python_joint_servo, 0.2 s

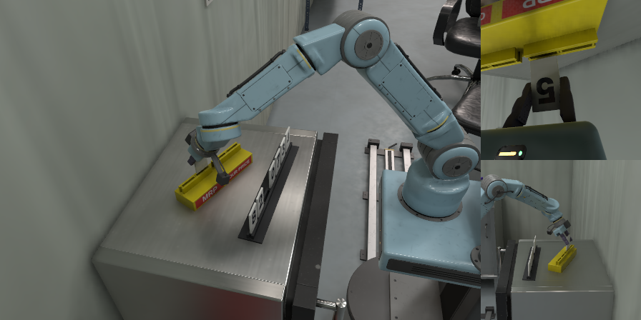R joints -14 36 15 87 -67 53 69, 675 177 108, 53 -24 -81, 41 91 0, 41. Torso joints 460. Camera 327 833 717, 24 -72 -65, -96 -27 -6
arm.servo_j([-0.245, 0.621, 0.262, 1.519, -1.173, 0.929, 1.205])
arm.gripper.move(0.041)
torso.move(0.460)

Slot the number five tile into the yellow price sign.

arm.servo_j([-0.250, 0.628, 0.257, 1.525, -1.179, 0.917, 1.223])
arm.gripper.move(0.031)
